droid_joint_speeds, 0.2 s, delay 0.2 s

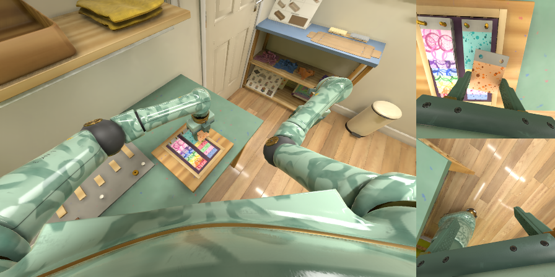R joints 44 -5 53 86 94 135 75, 436 -457 119, 0 0 -100, 0 -100 0, 110. L joints 63 4 -81 70 91 -103 130, 460 -14 93, 1 0 -100, 54 -84 0, 57. Torso joints 415. Base. Camera 107 -6 636, 51 -6 -86, -11 -99 0

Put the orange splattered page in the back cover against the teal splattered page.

[-0.01, -0.02, 0.00, 0.04, -0.02, 0.02, -0.03, 0.00, 0.00, 0.02, 0.00, 0.04, 0.00, -0.01, 0.02, 0.57, 0.000, 0.068, -0.086, 0.40]
